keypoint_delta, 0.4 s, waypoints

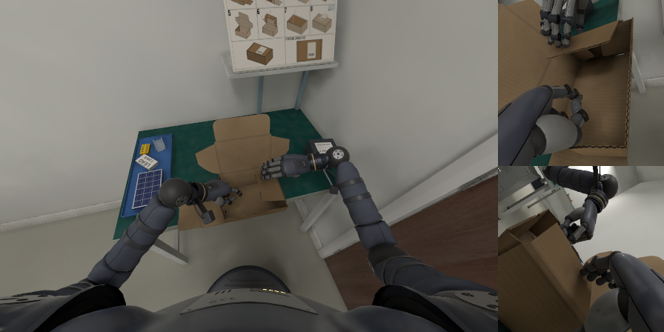R 97 524 361, -54 80 26, -83 -46 -33, 86, tips 15 -4 124, 21 98 125, 4 98 125, -12 98 121, -27 95 107. L -84 554 260, 8 100 -4, -69 3 -72, 0, tips 32 -78 94, 29 -110 121, 6 -40 64, -10 -38 58, -22 -37 55. Base. Head 0 52. Camera 1368, 0 79 62, 100 0 0

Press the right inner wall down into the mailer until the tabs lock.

R500501501497498498504503501t500500500i501496501m500500500r500500500l499504499 L462492494571488509565480512t500500500i500500500m500500500r500500500l500500500 E500499
